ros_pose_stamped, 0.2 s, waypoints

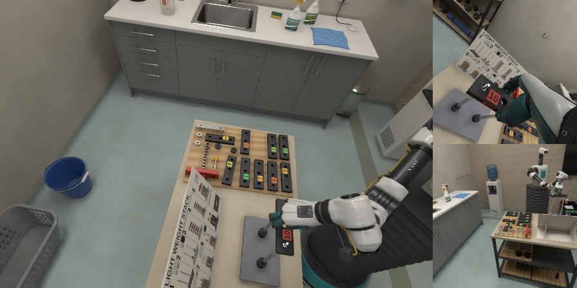R 615 -227 342, -3 -9 -100, 76 -65 3, 43, tips 15 18 124, 24 76 126, 6 76 126, -10 43 56, -22 42 51. Base. Camera 956 -175 1048, -36 -48 -80, -85 51 7
pose: {position: {x: 0.6152, y: -0.2270, z: 0.3420}, orientation: {x: 0.906, y: 0.420, z: -0.034, w: 0.034}}
gripper: {position: 0.0428}
thumb: {thumb_x: 0.0147, thumb_y: 0.0185, thumb_z: 0.1242}
index: {index_x: 0.0241, index_y: 0.0761, index_z: 0.1257}
middle: {middle_x: 0.0062, middle_y: 0.0764, middle_z: 0.1256}
ring: {ring_x: -0.0102, ring_y: 0.0431, ring_z: 0.0562}
little: {little_x: -0.0219, little_y: 0.0415, little_z: 0.0507}
base: {forward: 0.0000, left: 0.0000, turn_left: 0.000}

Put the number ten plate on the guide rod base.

pose: {position: {x: 0.6150, y: -0.2264, z: 0.3147}, orientation: {x: 0.905, y: 0.424, z: -0.032, w: 0.033}}
gripper: {position: 0.0283}
thumb: {thumb_x: 0.0169, thumb_y: 0.0493, thumb_z: 0.1153}
index: {index_x: 0.0218, index_y: 0.0588, index_z: 0.1214}
middle: {middle_x: 0.0052, middle_y: 0.0597, middle_z: 0.1203}
ring: {ring_x: -0.0103, ring_y: 0.0433, ring_z: 0.0561}
little: {little_x: -0.0207, little_y: 0.0397, little_z: 0.0521}
base: {forward: -0.0001, left: -0.0001, turn_left: 0.000}
